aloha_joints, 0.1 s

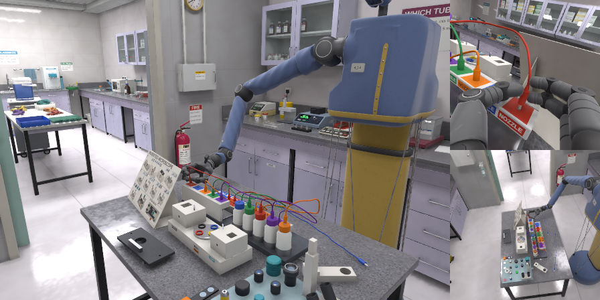R joints 11 68 -64 84 45 14 146, 735 -600 145, 96 29 -5, 29 -92 26, 6, tips 0 -14 157, 15 17 159, -15 13 160. Torso joints 918. Base. Camera 1669 499 690, -71 -65 -27, -68 74 -1
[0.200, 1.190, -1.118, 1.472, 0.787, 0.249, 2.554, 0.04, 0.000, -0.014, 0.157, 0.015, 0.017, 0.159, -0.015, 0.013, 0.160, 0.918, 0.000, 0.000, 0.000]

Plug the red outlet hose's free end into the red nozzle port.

[0.198, 1.188, -1.117, 1.469, 0.791, 0.252, 2.555, 0.00, 0.000, -0.007, 0.154, 0.015, 0.013, 0.157, -0.015, 0.005, 0.157, 0.918, 0.000, 0.000, 0.000]
